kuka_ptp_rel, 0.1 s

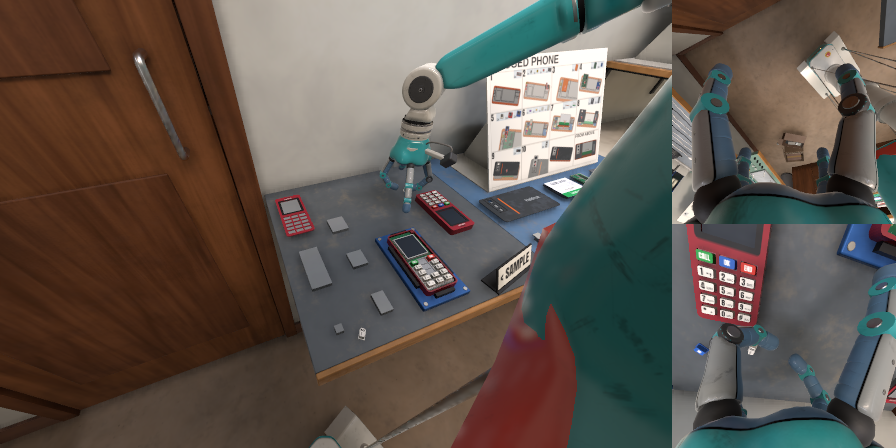R joints 29 76 -62 88 83 -58 -18, 357 -501 834, -4 6 -100, 81 58 0, 20, tips 0 -16 111, 96 0 108, 0 17 112, -97 0 108. L joints 85 54 -58 99 -81 104 -25, 452 200 1199, 0 0 -100, 0 -100 0, 126, tips 0 73 123, 73 0 123, 0 -73 123, -73 0 123. Torso joints 564. Base. Head -45 43. Camera 134 -59 1164, 52 -52 -68, -71 -71 0

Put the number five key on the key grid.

R: PTP_REL {A1 0.31, A2 -0.23, A3 -0.16, A4 -2.78, A5 0.09, A6 0.71, A7 -8.38}
R: GRIP(20.1)
L: PTP_REL {A1 -0.03, A2 0.01, A3 0.00, A4 0.08, A5 -0.01, A6 -0.02, A7 0.05}
